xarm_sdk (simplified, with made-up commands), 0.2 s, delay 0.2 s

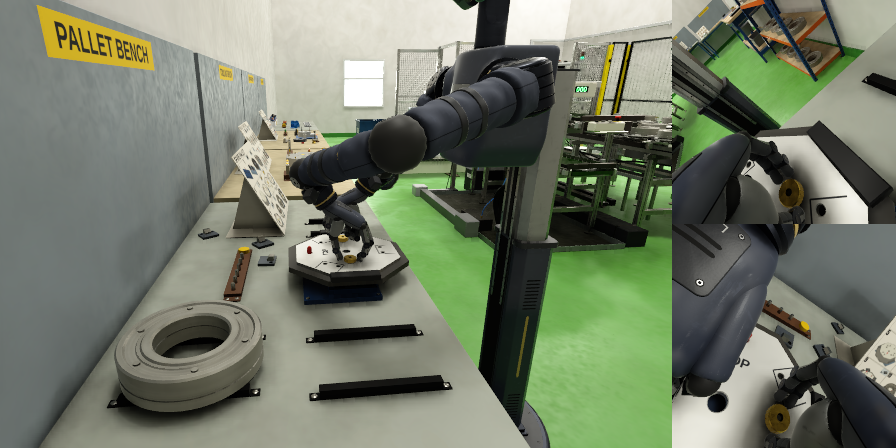R 409 12 82, 0 1 -100, 98 -19 0, 34, tips 14 22 124, 24 70 125, 6 71 125, -10 42 57, -22 42 52. L 404 150 83, 1 0 -100, 100 -8 1, 33, tips 16 -24 124, 24 -71 125, 6 -71 125, -10 -43 56, -22 -42 51. Base. Camera 496 1029 463, -6 -94 -32, -100 7 0
right.set_servo_cartesian([408.8, 11.6, 81.5, 179.9, -0.3, 79.1])
right.set_gripper_position(299)
right.move_thumb(14.1, 21.7, 124.1)
right.move_index(23.8, 70.3, 125.3)
right.move_middle(6.4, 70.6, 125.0)
right.move_ring(-10.4, 42.2, 56.8)
right.move_little(-22.3, 41.5, 51.8)
left.set_servo_cartesian([403.5, 150.4, 82.6, 179.6, -0.1, 85.5])
left.set_gripper_position(288)
left.move_thumb(16.4, -23.6, 124.0)
left.move_index(23.8, -71.1, 125.0)
left.move_middle(6.0, -71.1, 124.7)
left.move_ring(-10.1, -43.4, 55.5)
left.move_little(-22.0, -42.1, 50.6)
base.move(0.0, 0.0, 0.0)

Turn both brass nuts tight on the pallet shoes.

right.set_servo_cartesian([408.6, 10.7, 81.6, 180.0, -0.2, 80.4])
right.set_gripper_position(321)
right.move_thumb(14.2, 21.1, 124.0)
right.move_index(23.8, 72.2, 125.3)
right.move_middle(6.4, 72.1, 125.0)
right.move_ring(-10.4, 40.9, 63.0)
right.move_little(-20.9, 38.9, 58.0)
left.set_servo_cartesian([403.4, 150.5, 82.5, 179.6, -0.1, 86.8])
left.set_gripper_position(310)
left.move_thumb(15.4, -21.8, 123.9)
left.move_index(23.8, -71.9, 125.0)
left.move_middle(6.0, -71.9, 124.7)
left.move_ring(-10.0, -41.0, 62.9)
left.move_little(-21.6, -40.5, 55.3)
base.move(0.1, 0.0, 0.0)
